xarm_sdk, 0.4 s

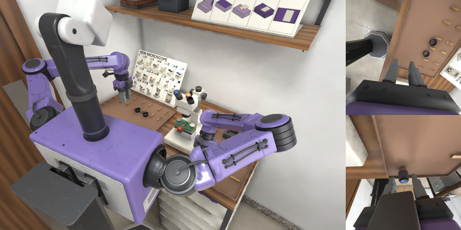R 351 -234 60, -46 -4 -88, 7 -100 1, 44. L 450 230 221, -1 0 -100, 100 0 -1, 30. Base. Camera -203 -354 812, 69 33 -64, 43 -90 0
right.set_servo_cartesian([351.4, -234.4, 59.8, 179.6, 27.8, 4.0])
right.set_gripper_position(402)
left.set_servo_cartesian([449.8, 229.7, 220.8, -179.4, -0.1, 89.9])
left.set_gripper_position(268)
base.move(0.0, 0.0, 0.0)

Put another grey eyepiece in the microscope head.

right.set_servo_cartesian([342.9, -235.0, 43.2, 179.6, 27.7, 4.0])
left.set_servo_cartesian([449.8, 229.6, 220.8, -179.4, -0.1, 89.9])
